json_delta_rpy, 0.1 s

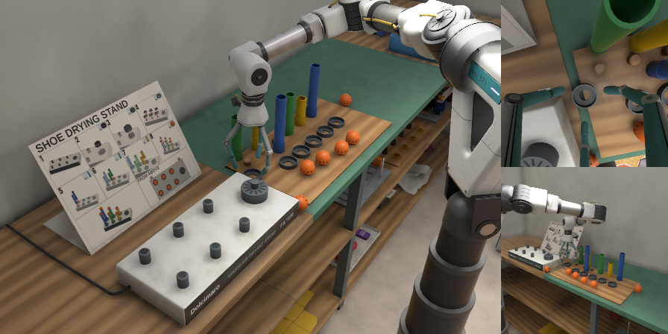R 421 -432 878, 0 0 -100, -100 -4 0, 82, tips 0 -48 200, 41 24 200, -41 24 199. Base. Camera 578 773 1742, -10 -80 -58, -99 12 1

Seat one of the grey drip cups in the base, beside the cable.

{}
